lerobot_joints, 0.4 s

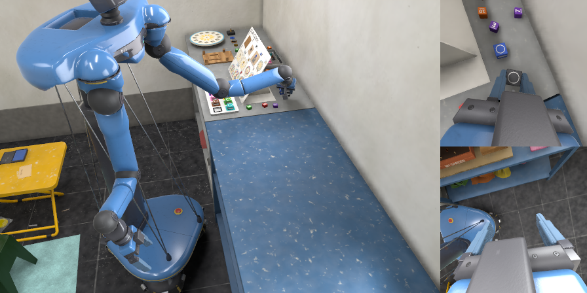R joints 73 -7 120 28 -112 -84, 259 -463 773, 40 16 -90, 38 -93 0, 94. L joints 29 40 63 -31 -81 56, 596 633 849, 5 61 -79, 100 -7 0, 32. Torso joints 586. Base. Camera 761 -1110 1884, -24 74 -63, 96 28 -4
{"right_j1.pos": 72.7, "right_j2.pos": -7.3, "right_j3.pos": 120.1, "right_j4.pos": 28.0, "right_j5.pos": -112.4, "right_j6.pos": -83.9, "right_grip.pos": 100, "left_j1.pos": 29.0, "left_j2.pos": 39.7, "left_j3.pos": 62.6, "left_j4.pos": -31.5, "left_j5.pos": -80.6, "left_j6.pos": 56.0, "left_grip.pos": 34, "t1.pos": 585.7, "forward.pos": 0.0, "left.pos": 0.0, "turn_left.pos": 0.0}

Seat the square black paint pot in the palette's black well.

{"right_j1.pos": 72.7, "right_j2.pos": -7.3, "right_j3.pos": 120.1, "right_j4.pos": 28.1, "right_j5.pos": -112.4, "right_j6.pos": -83.9, "right_grip.pos": 100, "left_j1.pos": 24.7, "left_j2.pos": 26.5, "left_j3.pos": 85.9, "left_j4.pos": -35.8, "left_j5.pos": -95.2, "left_j6.pos": 59.8, "left_grip.pos": 1, "t1.pos": 585.8, "forward.pos": -0.1, "left.pos": 0.2, "turn_left.pos": 0.0}
